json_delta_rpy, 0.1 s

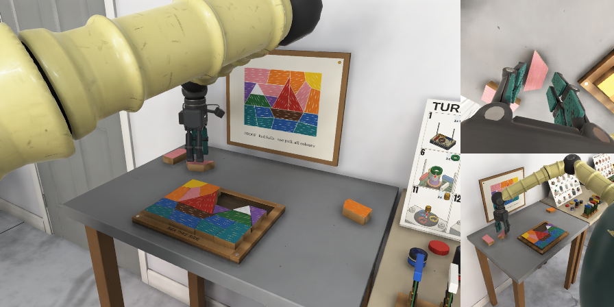R 813 -27 57, 0 0 -100, -94 -34 0, 51. Base. Camera 0 -597 455, 81 45 -38, 48 -87 -1

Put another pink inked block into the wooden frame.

{"arm": {"position": {"x": 0.3, "y": 0.2, "z": -4.4}}}
